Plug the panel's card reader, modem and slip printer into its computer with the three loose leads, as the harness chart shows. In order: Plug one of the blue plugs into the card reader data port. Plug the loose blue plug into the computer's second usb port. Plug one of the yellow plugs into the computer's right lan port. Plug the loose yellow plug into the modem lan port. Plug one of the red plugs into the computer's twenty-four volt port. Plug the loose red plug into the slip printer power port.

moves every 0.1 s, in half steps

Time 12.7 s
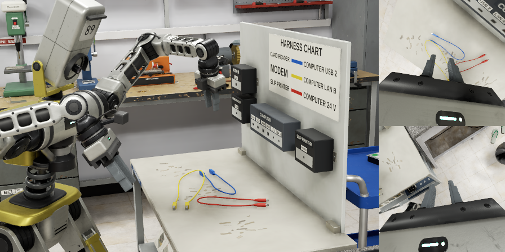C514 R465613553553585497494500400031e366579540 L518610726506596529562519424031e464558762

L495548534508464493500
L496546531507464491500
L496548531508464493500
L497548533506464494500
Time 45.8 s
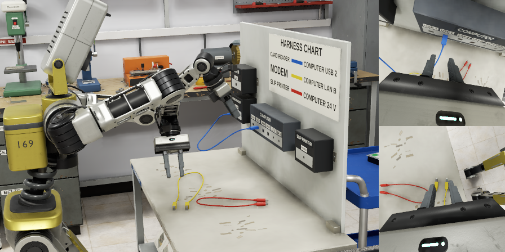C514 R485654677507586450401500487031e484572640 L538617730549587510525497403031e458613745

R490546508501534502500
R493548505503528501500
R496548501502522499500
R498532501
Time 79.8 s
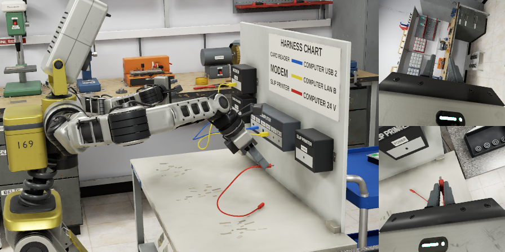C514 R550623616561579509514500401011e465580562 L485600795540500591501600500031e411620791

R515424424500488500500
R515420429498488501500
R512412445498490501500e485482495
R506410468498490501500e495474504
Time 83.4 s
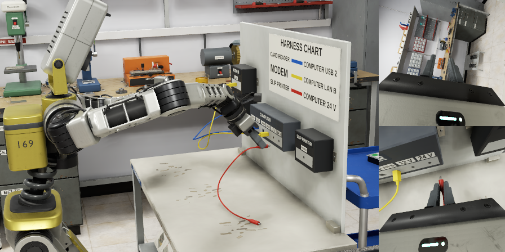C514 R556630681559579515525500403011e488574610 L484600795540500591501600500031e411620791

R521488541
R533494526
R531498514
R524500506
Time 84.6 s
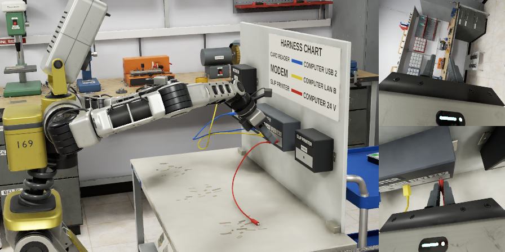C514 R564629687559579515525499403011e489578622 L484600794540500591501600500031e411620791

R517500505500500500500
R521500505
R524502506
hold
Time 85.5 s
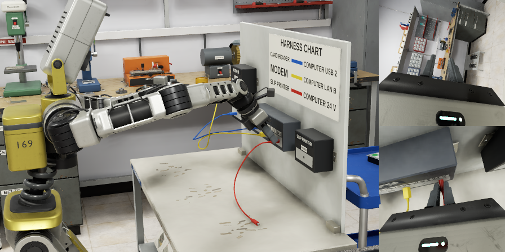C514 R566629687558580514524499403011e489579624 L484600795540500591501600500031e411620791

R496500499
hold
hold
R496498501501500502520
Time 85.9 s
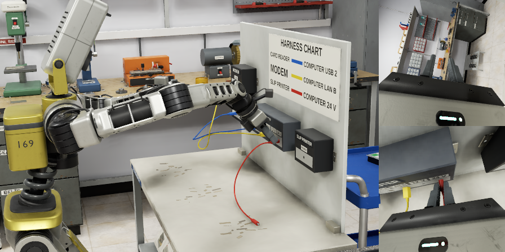C514 R566629687560578515525500403011e489578622 L485600795540500591500600500031e411620791

hold
hold
hold
R499500498
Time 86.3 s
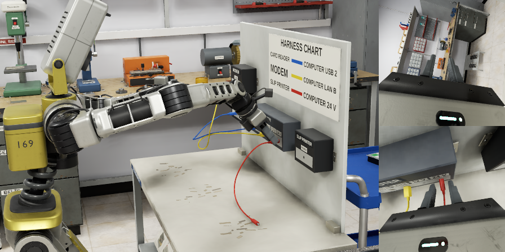C514 R565629688560579516525500403031e489578622 L485600795540500591501600500031e411620791

R488490496
R475476494
R460464489e488460472
R448462485
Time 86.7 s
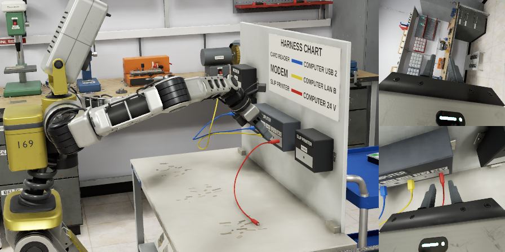C514 R558623686560579516525500403031e488573618 L485600795540500591500600500031e411620791

R439464484
R436472483500502500500
R438486482500506500500
R443500478499512503500
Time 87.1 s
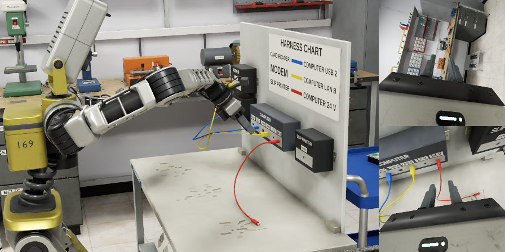C514 R545618682561578514522500402031e484566609 L484600795540500591501600500031e411620791

R459514468499522504500
R474526456501532504500
R489532451501538504500
R498534452501538504500
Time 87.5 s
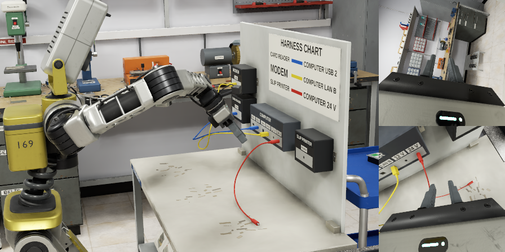C514 R540623672560580500498501400031e483564606 L484600795540500591501600500031e411620791

R502536453502536506500
R506536451501536504500
R508536452501538504500
R508536452501538504500
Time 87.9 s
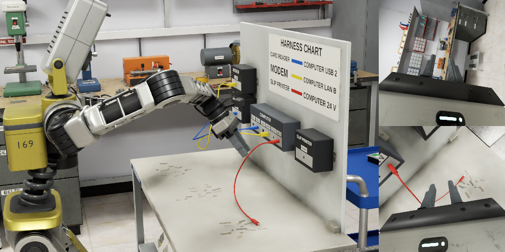C514 R541632662555582484470502405031e485567606 L484600795540500591501600500031e411620791

R509536454501536504500
R507536455501536504500
R505538456501538504500
R506540457501538504500e507516508
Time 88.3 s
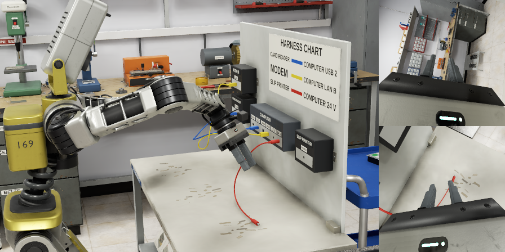C514 R543640652546584471444502417031e486571606 L485600795540500591501600500031e411620791

R507542459501536504500
R505542462501536504500
R503546467501536504500
R503550473501536504500
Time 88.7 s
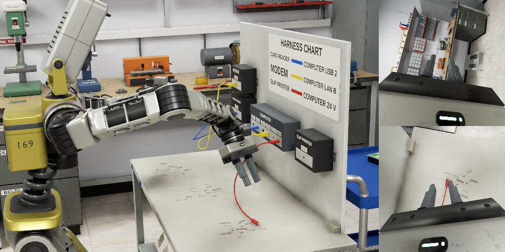C514 R544650644534585460423501436031e488577608 L485600795540500591501600500031e411620791

R501552480503536503500
R500554489503536501500
R499554496501528502500
R499550498501518502500
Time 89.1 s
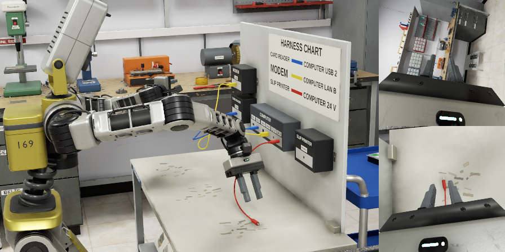C514 R544661642522586455410500456031e491585613 L485600795540500591500600500031e411620791

R500532500
hold
R498500501500500500500
hold
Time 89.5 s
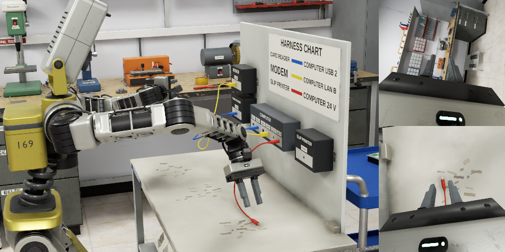C514 R544664642521586454409500458031e491588615 L485600795540500591501600500031e411620791

R500502500500500500492
R503516497
R504532492500502500500
R502540493500504500500
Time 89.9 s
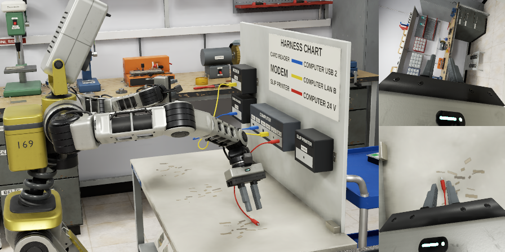C514 R544669641521586454409500459023e492590615 L485600795540500591501600500031e411620791

R501542496500504500500
R501536497e501528502
R502528499e501528497 Le499494503
R500518500
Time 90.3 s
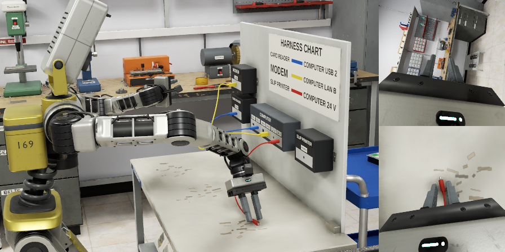C514 R544676640520586454408500460023e492596616 L485600795540500591501600500031e411620792

R500508500
hold
hold
R500500500500500500477
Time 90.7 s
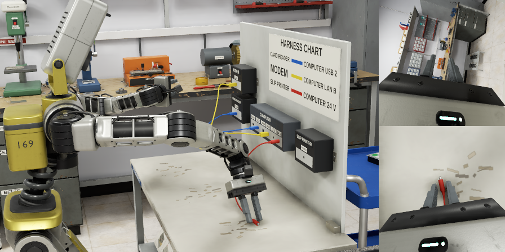C514 R544677640520586454408500460018e492597616 L485600795540500591501600500031e411619792

hold
hold
hold
R500496500
R500480500
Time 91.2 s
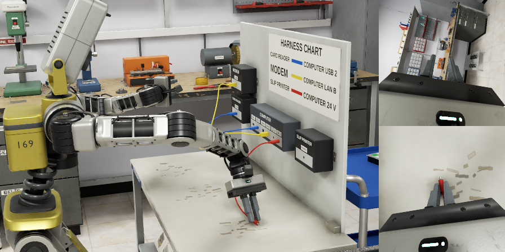C514 R544676640520586454408500460010e492597616 L485600795540500591501600500031e411619792

R500460500
R498446505
R495442510
R496462506
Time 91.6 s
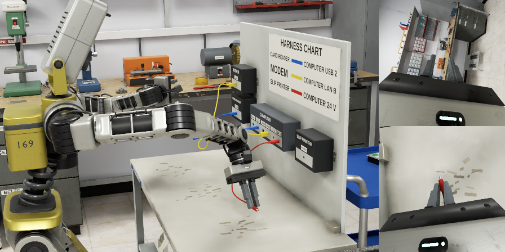C514 R544665642520587454408500460010e492591614 L484600795540500591501600500031e411619792

R498486501
hold
hold
hold
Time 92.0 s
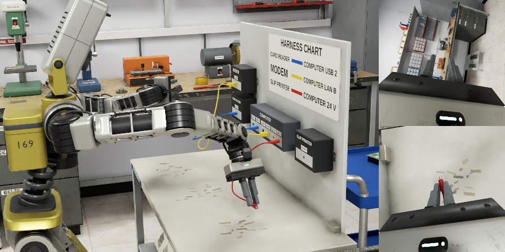C514 R544664641520586454408500460010e492590614 L485600795540500591501600500031e411619792

R501480502500490500500
R503460501500478500500
R504454499500470500500
R504460499500466500500
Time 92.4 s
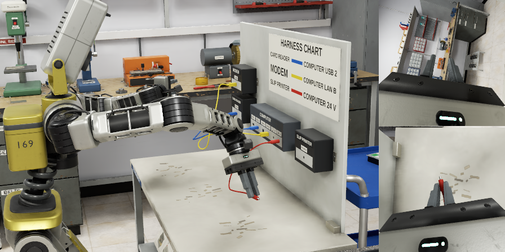C514 R544656642528586458417500445010e491585610 L485600795540500591501600500031e411619792

R508464497500464500500
R510464492500464500500
R512466487500464500500
R515468484500464500500
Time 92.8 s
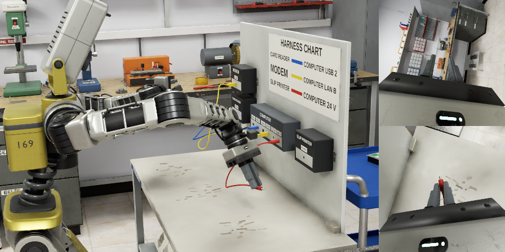C514 R546649640539586468435500424010e488580601 L485600795540500591501600500031e411619792

R517472483500464500500
R517474481500464500500
R518474479500464500500
R518476479500464500500
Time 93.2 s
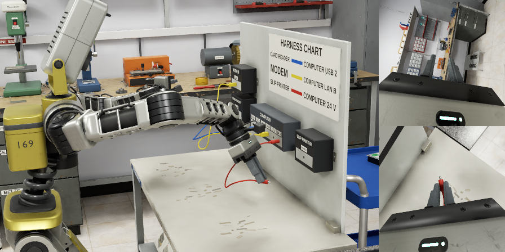C514 R550643635546586479459500409010e485578591 L485600795540500591501600500031e411619792

R518478479500464500500
R520478478500464500500
R522478479500464500500
R520478480500464500500e483498470
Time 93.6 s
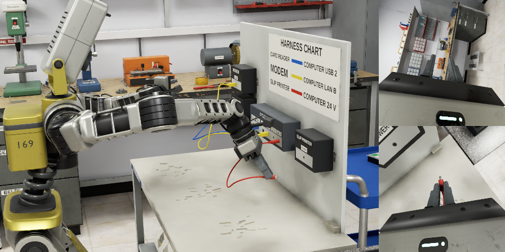C514 R555638631550586493485500401010e481578582 L485600795540500591501600500031e411619792

R520480480500464500500
R523480481500464500500
R527482486500464500500
R531486491500464500500
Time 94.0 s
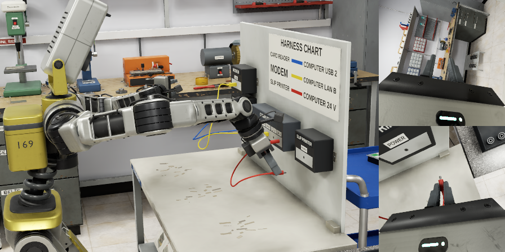C514 R560634627550587507513500401010e478579577 L484600795540500591501600500031e411619792

R538490499500472500500
R543496506499482498500
R529498509499490498500
hold
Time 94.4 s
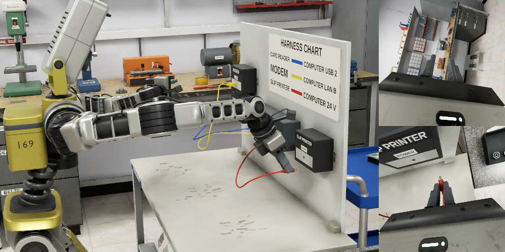C514 R567633628549586513525500403010e480581581 L485600795540500591500600500031e411619792

hold
hold
hold
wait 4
R499500503
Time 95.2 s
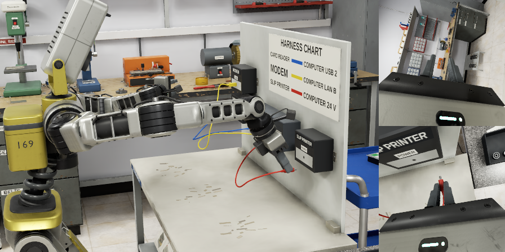C514 R567633628549586513525500403010e480581581 L485600795540500591501600500031e411619792

R499494522
R500486540
R503482554499500503500
R509484554
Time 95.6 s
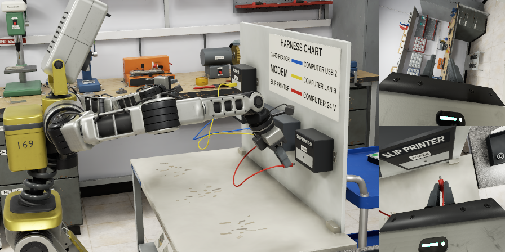C514 R567630636548587513525500403010e483579586 L484600795540500591501600500031e411619792

R521490541
R532496524
R530500513
R522500507
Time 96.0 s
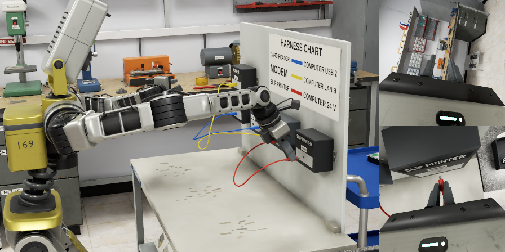C514 R573629642548587512525500403010e486580595 L485600795540500591500600500031e411619792

R517500505
R514500503
R512500504
R512500504
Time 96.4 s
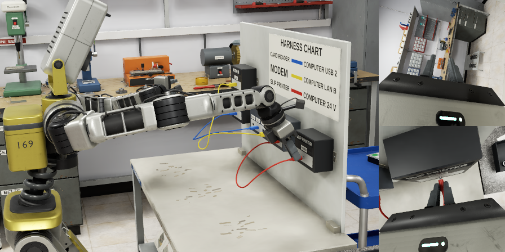C514 R575629643548587512524500403010e488581599 L484600795540500591501600500031e411619792

hold
hold
hold
hold
R512500504
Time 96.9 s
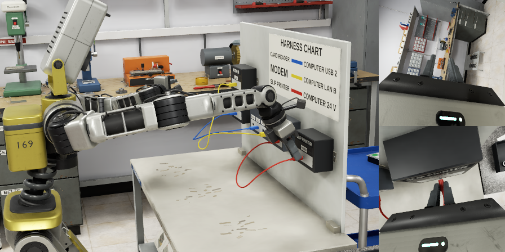C514 R576629643547587512524500403010e488581599 L484600795540500591501600500031e411619792

R517498505
R521498505
R524500506501500497500
R517500505
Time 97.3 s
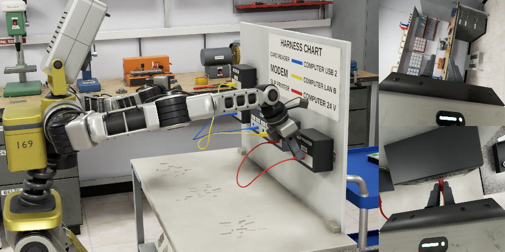C514 R577629643545588512524500403010e489582603 L484600794540500591501600500031e411619792

hold
hold
hold
R507502502502500493500
R497502499
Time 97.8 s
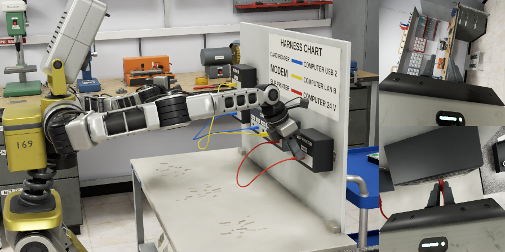C514 R577629643546588512524500403010e489582602 L484600795540500591501600500031e411619792

R496502499502500493500
hold
hold
hold
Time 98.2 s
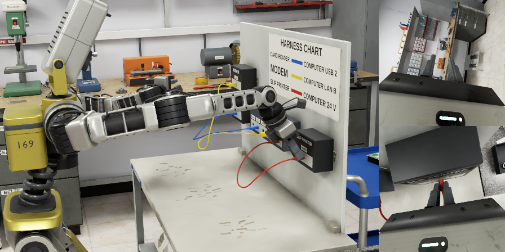C514 R577629643549586512524500403010e488581599 L485600795540500591500600500031e411619792

R496500501501498502521
hold
R497500499
hold
R499498498
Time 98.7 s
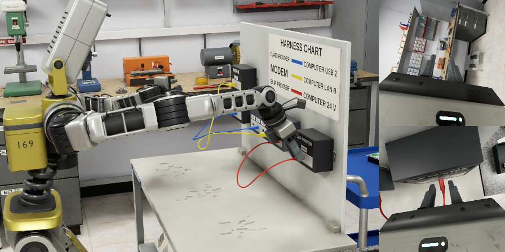C514 R576629643549586513525500403031e488581599 L485600795540500591501600500031e411619792

R490488497e495484493
R479476495
R462462490
R452456485
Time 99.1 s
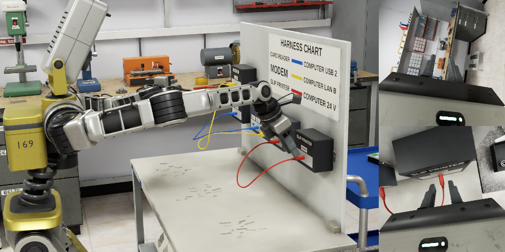C514 R572624642549586513525500403031e485577594 L485600795540500591501600500031e411619792

R446460486
R440466486
R428464483
R418460479
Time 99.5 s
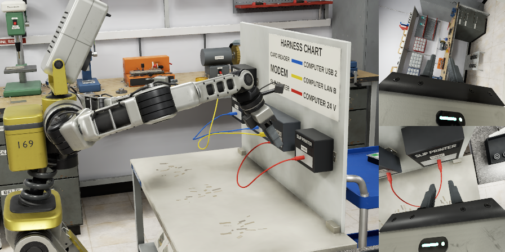C514 R558615638549586513525500403031e478572583 L485600795540500591501600500031e411619792

R411456477
R408454476
R408454476e449486448
R411456477
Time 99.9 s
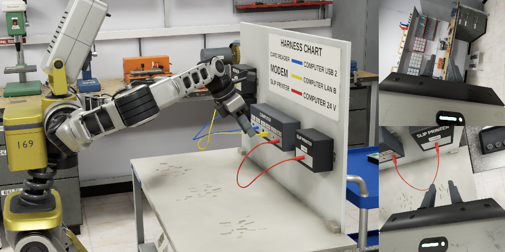C514 R538606633549586513525500403031e468569570 L485600795540500591501600500031e411619792

R426464482
R446474486
R472486493499500503500
hold
